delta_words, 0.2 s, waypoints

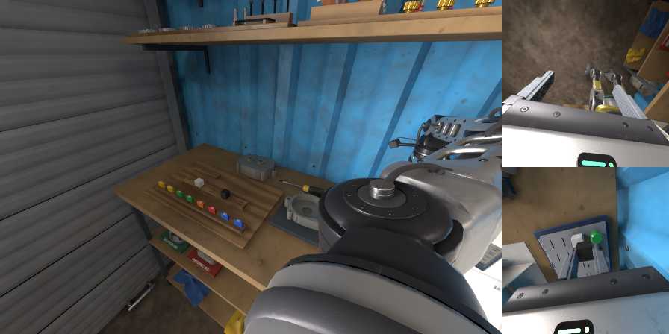R 518 383 482, 0 100 0, 53 0 85, 26. L -413 154 -186, 0 100 0, 53 0 85, 110. Base. Head -58 32. Camera 508, 0 53 85, 100 0 0

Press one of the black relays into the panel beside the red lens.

R right 25 down 16 near 32 tipaway 0 close 26 L right 0 B500500500 E501500
